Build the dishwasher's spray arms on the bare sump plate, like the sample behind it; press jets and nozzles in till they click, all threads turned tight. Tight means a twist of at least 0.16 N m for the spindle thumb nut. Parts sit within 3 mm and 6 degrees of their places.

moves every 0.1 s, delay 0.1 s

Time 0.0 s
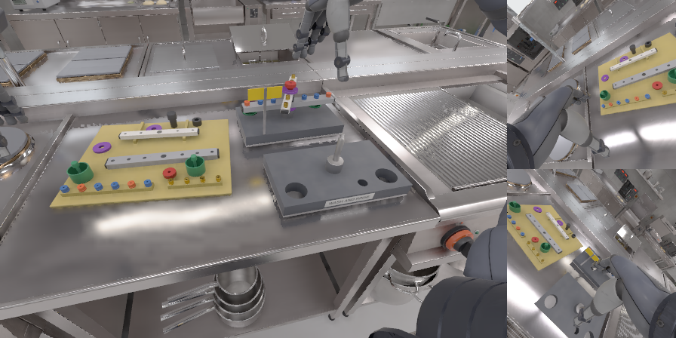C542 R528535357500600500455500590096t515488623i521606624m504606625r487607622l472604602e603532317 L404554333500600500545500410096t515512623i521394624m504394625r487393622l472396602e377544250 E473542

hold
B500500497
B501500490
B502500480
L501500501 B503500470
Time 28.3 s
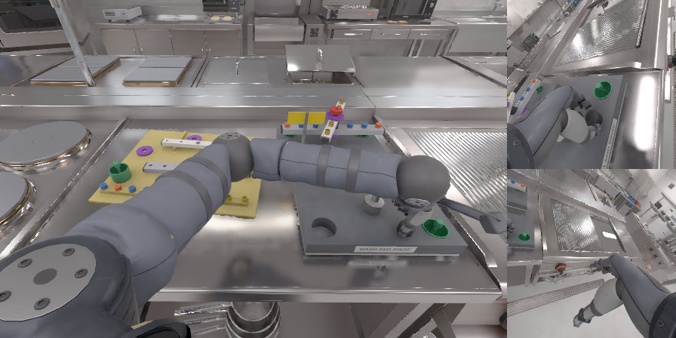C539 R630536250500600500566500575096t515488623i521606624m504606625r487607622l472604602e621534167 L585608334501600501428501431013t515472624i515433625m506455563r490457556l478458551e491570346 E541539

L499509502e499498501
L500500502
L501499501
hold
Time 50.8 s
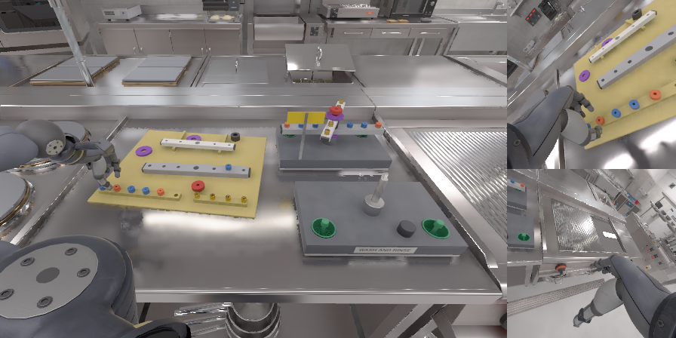C539 R630536250500600500566500575096t515488623i521606624m504606625r487607622l472604602e620533165 L407609374500600500498500400019t515477624i515429625m506457574r490460566l479461559e380542275 E541539

L501514500t500496500i500505500
L501514500i500505500
L500510500t499497500i500505500
Lt499497500i500505500
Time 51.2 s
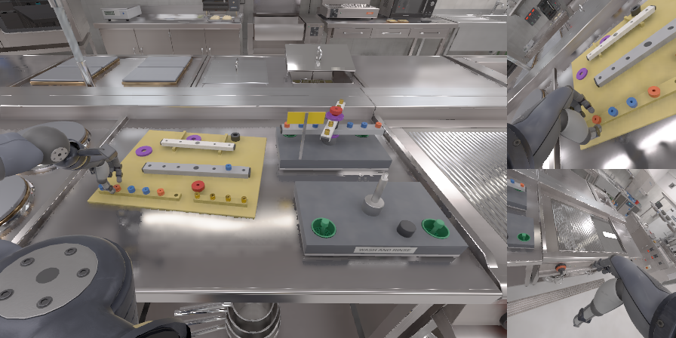C539 R630536250500600500566500575096t515488623i521606624m504606625r487607622l472604602e620533165 L407614374500600500497500400014t516474624i515433625m506457574r490460566l479461559e380542277 E541539

L500501500500499500500i500505500
L500500500t500497500i500505500
Lt500497500i500505500
Lt500496500i501505500
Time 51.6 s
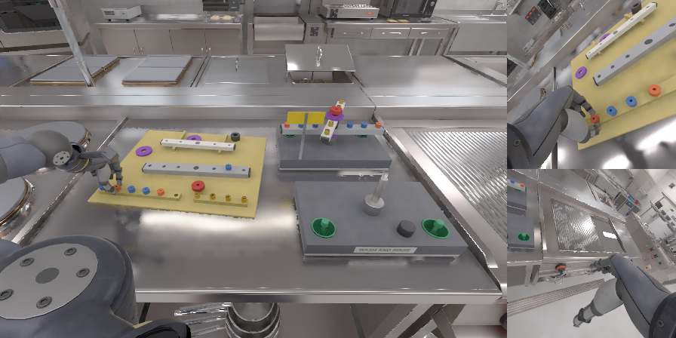C539 R630536250500600500566500575096t515488623i521606624m504606625r487607622l472604602e620533165 L407615374500600500498500400008t515471624i515439626m506457574r490460566l479461559e380543277 E541539

Li500501500
Li501504498
Lt501494498i501509497m500500498r500500498l500499498
L500497500t501490497i502513496m500500497r500500497l501500497
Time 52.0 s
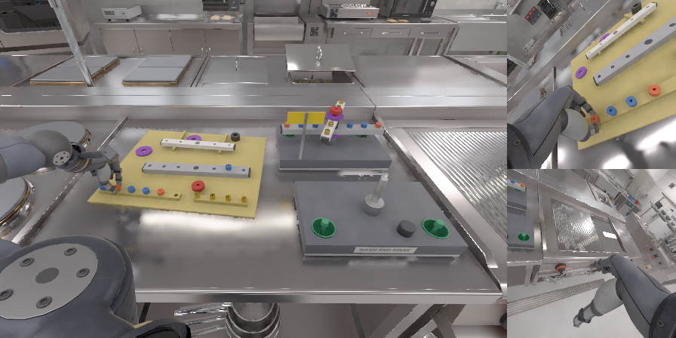C539 R629536250500600500566500575096t515488623i521606624m504606625r487607622l472604602e620533165 L407615374500600500498500400005t515469624i516441626m506457574r490460566l479461559e380543277 E541539

L500493501i502512496m500500497l501499497e500503500
L504488506t501489497i502512496m500500497r500500497l501499498
L509484514m500500497r500500497l501500498
L516486527m500500497l500500498
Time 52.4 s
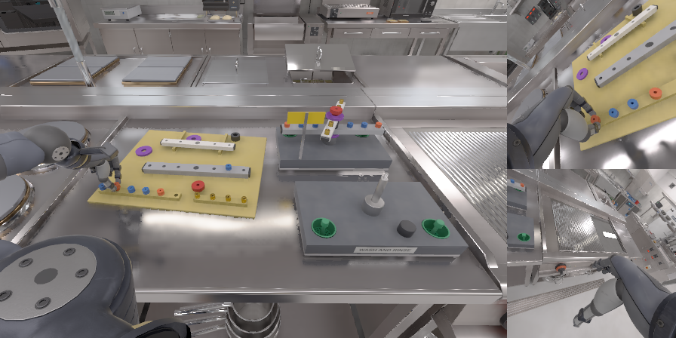C539 R630536250500600500566500575096t515488623i521606624m504606625r487607622l472604602e620533166 L408611376500600500498500400004t515469624i516443625m507456570r490460562l479460556e380543279 E541539

L522491538m500500497r500500497l500500498
L524496542
L523499540i502511496m500500497r500499497l500499498
L517505529
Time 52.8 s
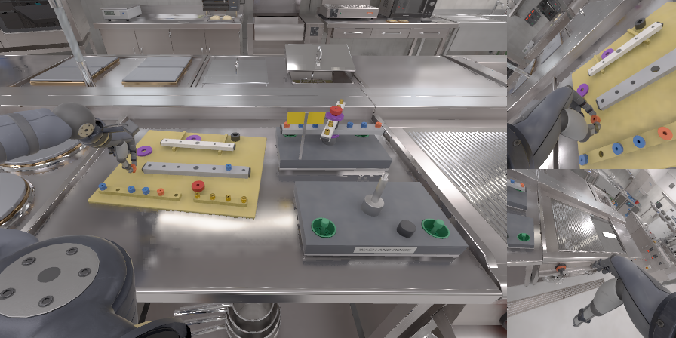C539 R629536250500600500566500575096t515488623i521606624m504606625r487607622l472604602e620533165 L416608389500600500498500400004t515469624i516443625m507456567r491460559l479460554e383544293 E541539

L510509517m500500497l500499498
L504507507r499499499
hold
Lm500499499r499499499l500499499
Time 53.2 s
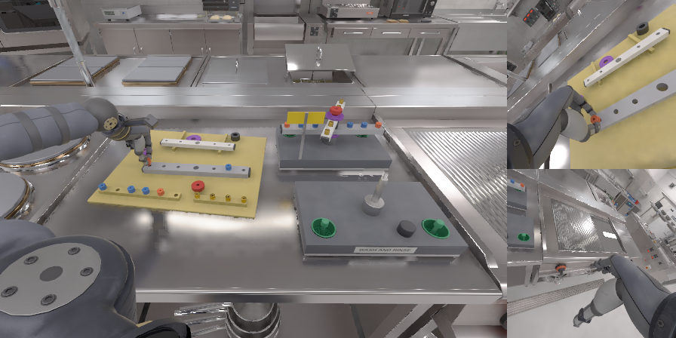C539 R629536250500600500566500575096t515488623i521606624m504606625r487607622l472604602e620533165 L421610398500600500498500400004t515469624i516443625m507456564r490459557l479459551e386546303 E541539

hold
hold
L500501500t502487496i502512496r500499499
L500501501
L499502502r500499500
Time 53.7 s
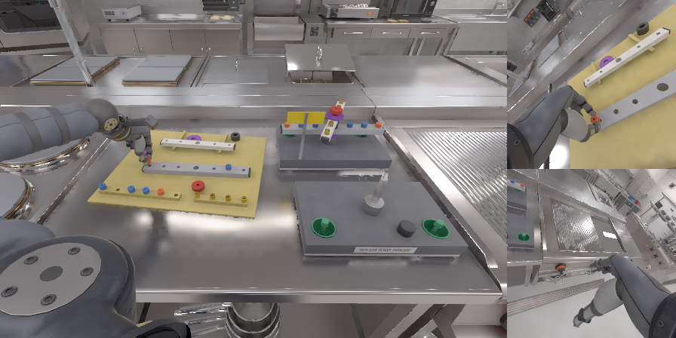C539 R630536250500600500566500575096t515488623i521606624m504606625r487607622l472604602e620533165 L421611399500600500498500400004t515468624i516443626m507455563r490457556l478458551e387546303 E541539

L500504501
L500505500i502513495
L500505500
L500505500
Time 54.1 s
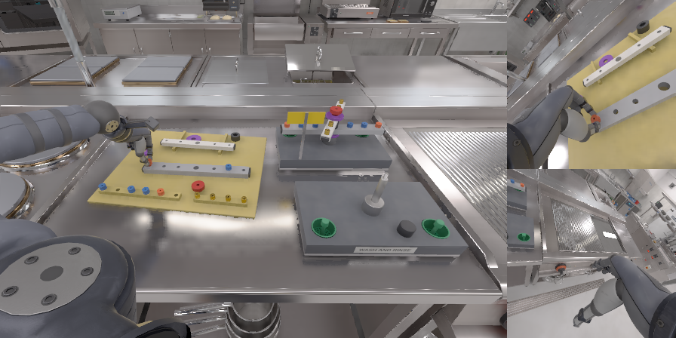C539 R629536250500600500566500575096t515488623i521606624m504606625r487607622l472604602e620533165 L421612399500600500498500400004t516468624i517443626m507455563r490457556l478458550e387546304 E541539

L500505500
L500505499
L500506499
L500501501500500500500
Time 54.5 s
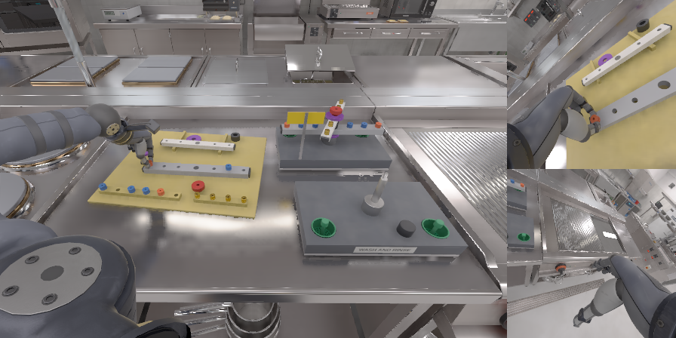C539 R629536250500600500566500575096t515488623i521606624m504606625r487607622l472604602e620533166 L421613399500600501498501400004t515468624i517443625m507455563r490457556l478458550e387547304 E541539

L499500501
hold
hold
hold
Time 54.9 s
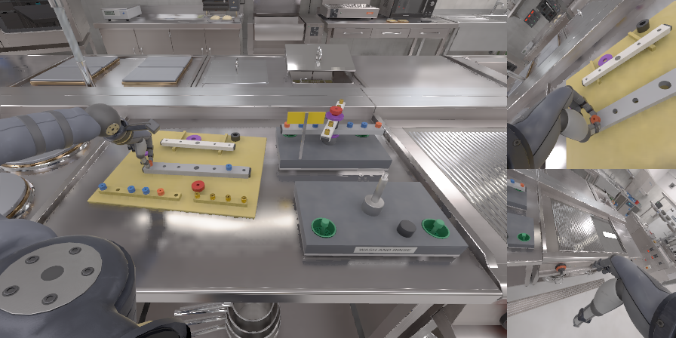C539 R629536250500600500566500575096t515488623i521606624m504606625r487607622l472604602e620533165 L421613399500600501498501400005t516469624i517444625m507455563r490457556l478458550e387546304 E541539

hold
L500501500499500500500t501488497i501511496
Lt500494499i500505499
L499500500t500501500i501500500
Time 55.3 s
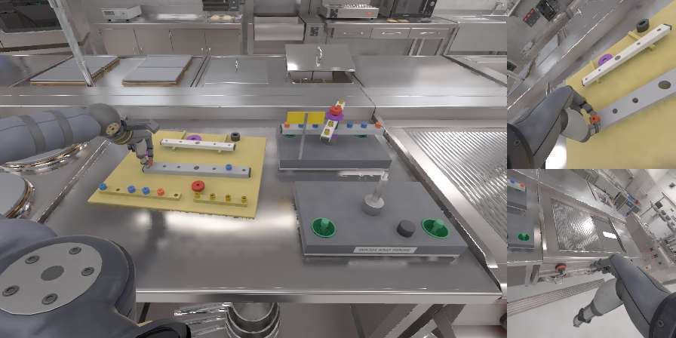C539 R630536250500600500566500575096t515488623i521606624m504606625r487607622l472604602e620533165 L421613399500600500498500400005t516469624i516443625m507455563r490457556l478458550e387546304 E541539

L499499500t500502500i501499500
L499498500t500503500i500498500
L499491499t500503500i499496500
L497484496t500508500i499488500m500500502r500501502l500502502
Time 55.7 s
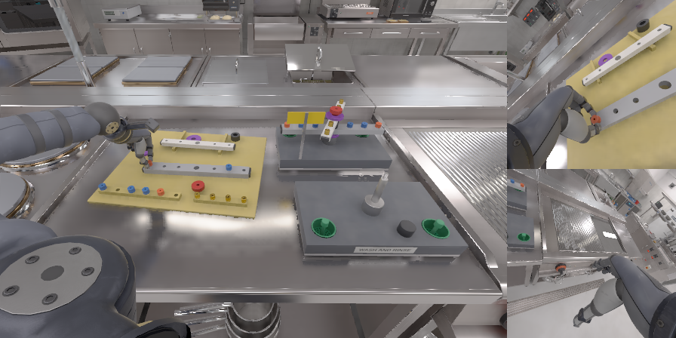C539 R630536250500600500566500575096t515488623i521606624m504606625r487607622l472604602e620533165 L421612399500600500498500400009t515472624i517441626m507455563r490457556l478458550e387546304 E541539

L486483486t500506500m500503504r500503504l500501503
L475486475t500503500i499492500m500501507r500502506l501502506
L468491468m500500506r500501504l501501503
L465496466m499499506l501502503e490496460
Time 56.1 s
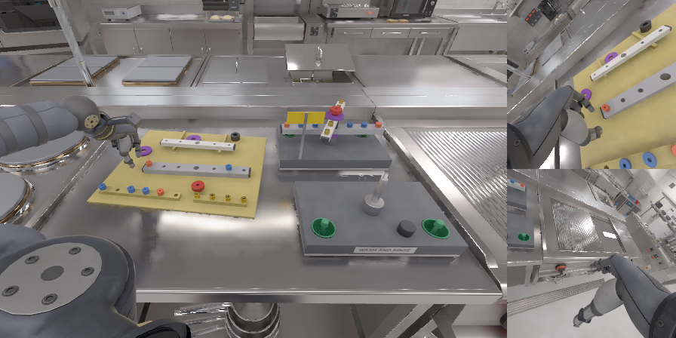C539 R629536250500600500566500575096t515488623i521606624m504606625r487607622l472604602e620533165 L411606389500600500499500400020t515478624i515429626m507457570r490460562l479460556e383543291 E541539

L465501467r500500502l501501503
L469504470r500500502
L477508477m500500501r500500502l500500502
L485510486m500500501r500500502
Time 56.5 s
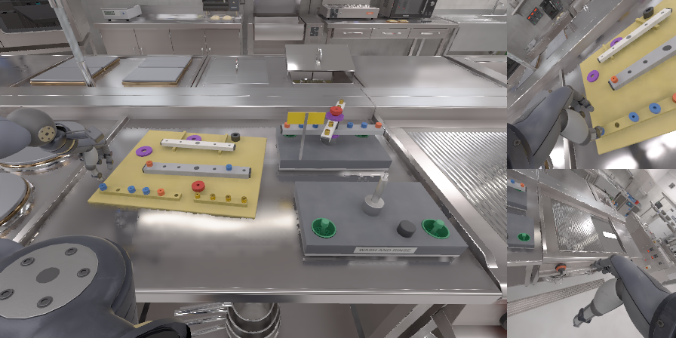C539 R630536250500600500566500575096t515488623i521606624m504606625r487607622l472604602e620533165 L399607378500600500499500400020t515478624i515429626m506457573r490460564l479461558e380542278 E541539

L493508494r500500502l500500501
hold
hold
hold
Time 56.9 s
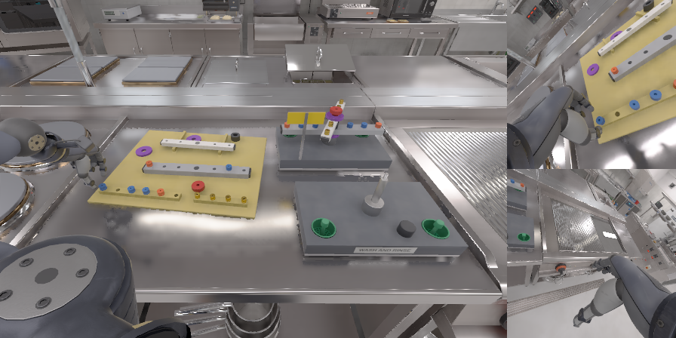C539 R630536250500600500566500575096t515488623i521606624m504606625r487607622l472604602e620533165 L396609375500600500498500400020t515478624i515429626m506457574r490460566l479461559e380542274 E541539

L500507499500501500500t500496500i500505500
L501514499t500495500i500506500
L501513501i500506500
L500509501t499496500i500507500
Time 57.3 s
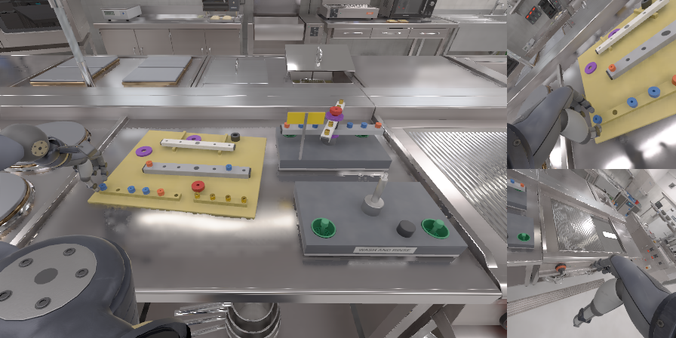C539 R630536250500600500566500575096t515488623i521606624m504606625r487607622l472604602e620533165 L396613375500600500498500400014t515474624i515433626m506457574r490460566l479461559e380543275 E541539

L500505500t499496500i500506500
Lt500496500i501507500
Lt500496500i501507500
Lt500496500i501507500
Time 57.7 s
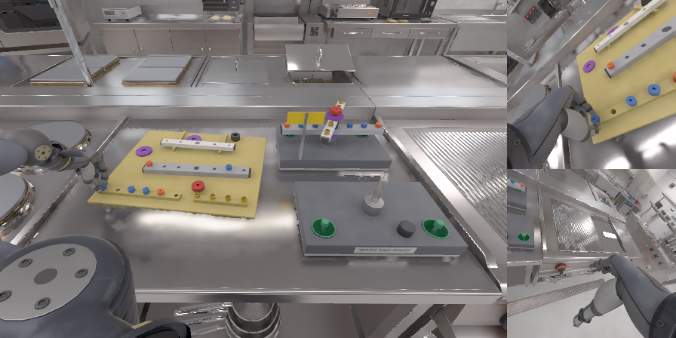C539 R630536250500600500566500575096t515488623i521606624m504606625r487607622l472604602e620533165 L396615375500600500497500400006t515470624i516440626m506457574r490460566l479461559e380543276 E541539

Lt500499500i500505499
Lt501494498i501508497m500500499r500500499l500499499
Lt501489497i502512495m500500497r500500497l501500498
Lt501488496i502513495l501500497
